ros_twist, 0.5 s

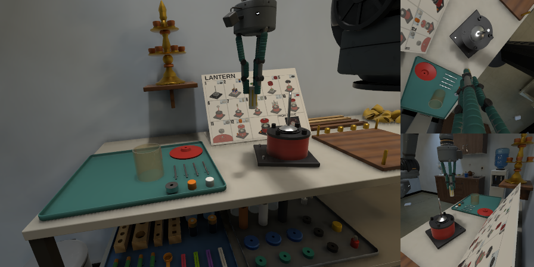R 445 -210 228, 1 0 -100, -89 -45 -1, 21. Base. Camera 254 328 286, 55 -78 -30, -83 -55 -7

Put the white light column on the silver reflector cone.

twist: {linear: {x: -0.106, y: -0.172, z: 0.091}, angular: {x: 0.00, y: 0.00, z: 0.00}}
gripper: {position: 0.013}
cmd_vel: {linear: {x: 0.000, y: 0.000}, angular: {z: 0.000}}
